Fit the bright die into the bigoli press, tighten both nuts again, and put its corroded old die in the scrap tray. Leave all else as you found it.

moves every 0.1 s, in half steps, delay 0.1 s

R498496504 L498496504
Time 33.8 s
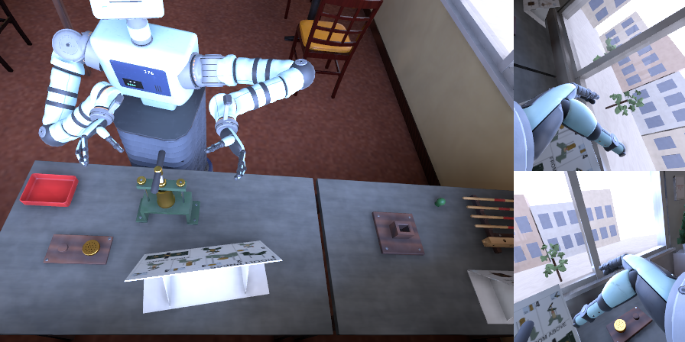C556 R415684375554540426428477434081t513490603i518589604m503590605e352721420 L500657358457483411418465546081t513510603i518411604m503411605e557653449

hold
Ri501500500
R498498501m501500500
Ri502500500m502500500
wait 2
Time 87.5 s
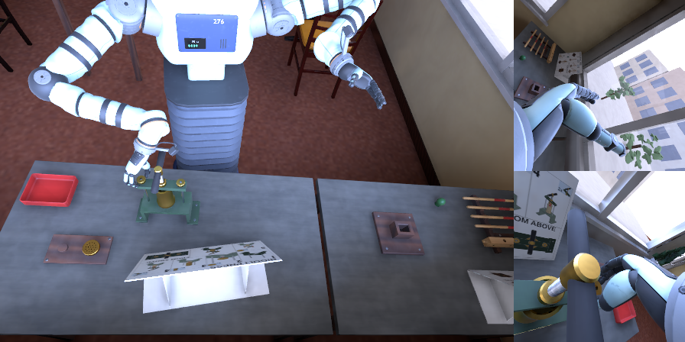C556 R436713374500600500436500423032t512517604i520561605m505561605e380653409 L586619392489483402408465517081t513510603i518411604m503411605e604600497

Rt500504500i500497500m500497500
R500500503t500505500i500495500m500496500
Rt500505500m500495500
R498498501t501500500i500495500m500495500
Rt500502500i500499500m501500500
Rt501509498i500497499m500498499
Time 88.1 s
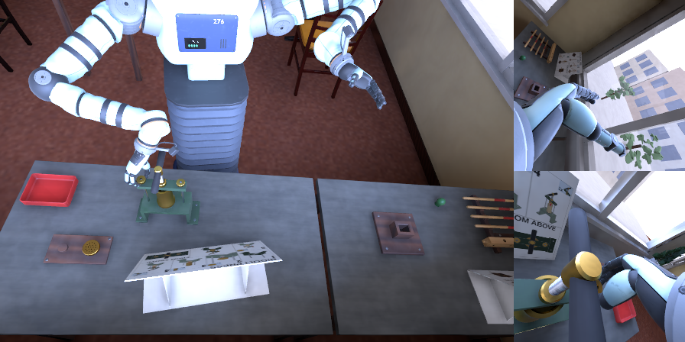C556 R436713374500600500436500423024t513520605i520556606m505556605e380653409 L586619392489483402408465517081t513510603i518411604m503411605e604600497

Rt501516496i499495498m500496498
Rt502518494i499493497m499493497
Rt501517495i499493498
Rt501517495i499492498m500492497
R496496501500494500500
R496496501500468500500m500493498
R498498501500440500500
R497498502500416500500e442478539
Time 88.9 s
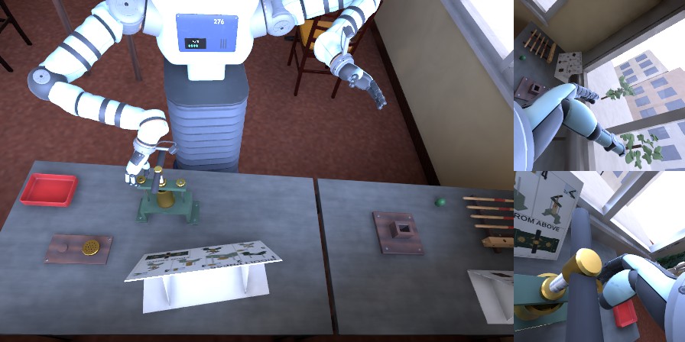C556 R436713374500600500444500417021t513522604i519555605m506555604e378653410 L586619392489483402408465517081t513510603i518411604m503411605e604600497

R496498501499400498500
R496498501499394498500
R497498502500392500500
R497500502502392499500e469440522
R497500502503396498500
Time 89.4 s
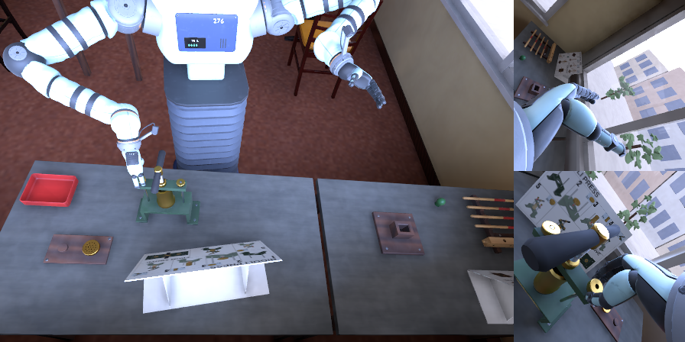C556 R436713374499600500521500402020t514522604i520555605m505555605e363643421 L586619392489483402408465517081t513510603i518411604m503411605e604599497

R498498501500416497500e507438487
R498498501500436497500
R496498501502444499500t499516495
R496498498500442500500e510500490
R497498500498430501500
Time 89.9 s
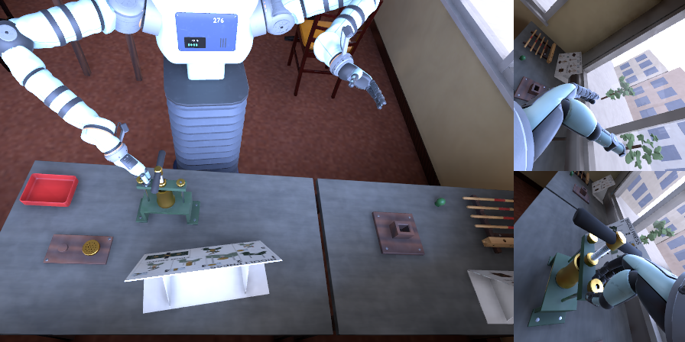C556 R436713374500600501587501451020t513523604i520555605m505556605e365628417 L586619392489483402408465517081t513510603i518411604m503411605e604598497

R498498501499420498500
R498498501500410497500
R498498501502400499500
R500498500502396499500
R500498500500394500500
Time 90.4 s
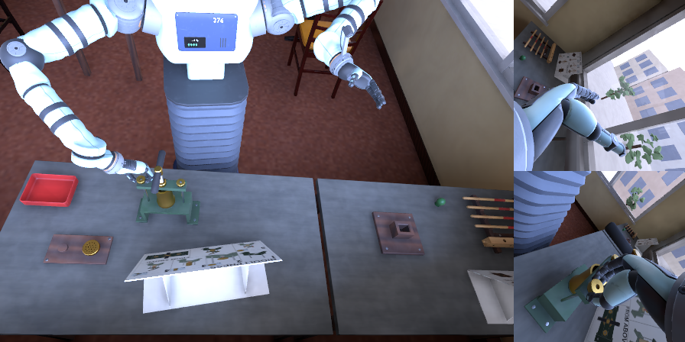C556 R436713374500600500598500518020t512523604i520555605m505556605e369639414 L586619392489483402408465517081t513510603i518411604m503411605e604598497

R501498502501394502500m500491497e577512446
R501498502501394502500
R501498502500404503500
R500498503498420501500
R500490503498448501500
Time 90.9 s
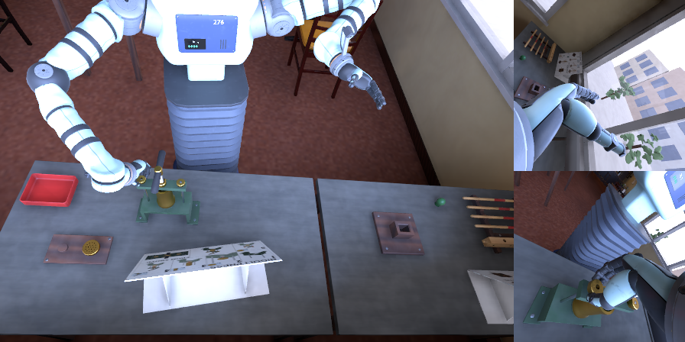C556 R436713374500600500532500595020t511523604i520555605m506556605e387643402 L586619391489483402408465517081t513510603i518411604m503411605e604600497

R500482503
R500476503
R498476501t502512497i499494499m500493497
R498482501t502510498i500495499
Rt502512497
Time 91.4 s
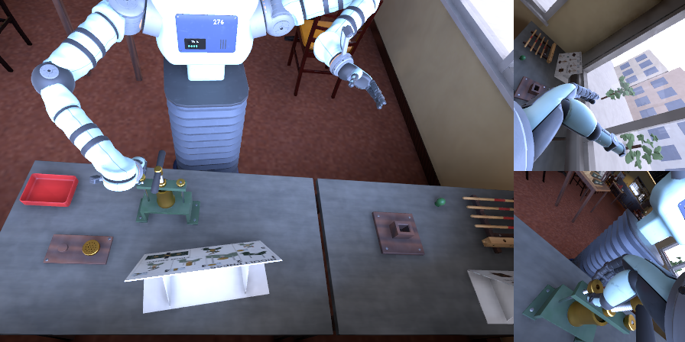C556 R436710374500600500509500600020t511523604i520555605m506556605e390641400 L586619392489483402408465517081t513510603i518411604m503411605e604601497

Rt502514496i499494498m499492497
Rt502517495i499493498
Rm499492497
R494496502500510500500i499493498
R489496499500524500500
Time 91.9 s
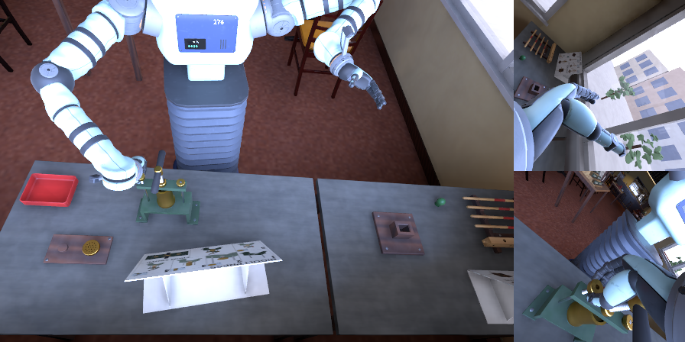C556 R436709374500600500509500600020t512523604i520554605m505556605e390640400 L586619392489483402408465517081t513510603i518411604m503411605e604600497

R479496496500548500500
R469494494500572500500e447490527
R463494492500586500500e436486536
R458494490499592498500e429486546
R456494489499596498500e427484553
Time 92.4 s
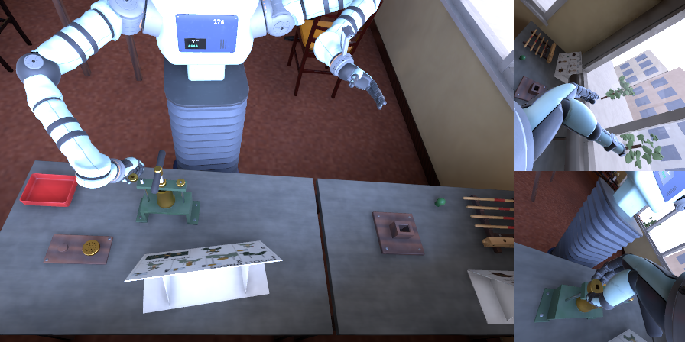C556 R430708372499600500558500581020t512523604i520554605m505556605e379639406 L586619392489483402408465517081t513510603i518411604m503411605e604600497

R458492490499598498500e429480559
R460494491499598498500e438476557
R460494491499596498500t503516496m500491497
R460496488499598498500
R460498488499598498500
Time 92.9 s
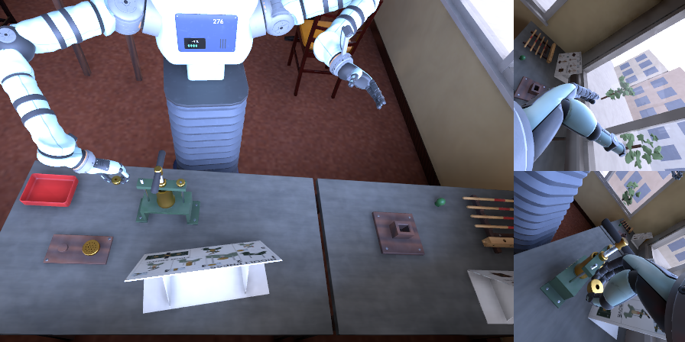C556 R418707369499600500600501503020t512523604i520554605m505556605e362632421 L586618392489483402408465517081t513510603i518411604m503411605e604600497

R465498492499586498500
R471498495500572500500e494460515
R475498494500562500500e504456502
R478498495497558500500
R479498496499556498500
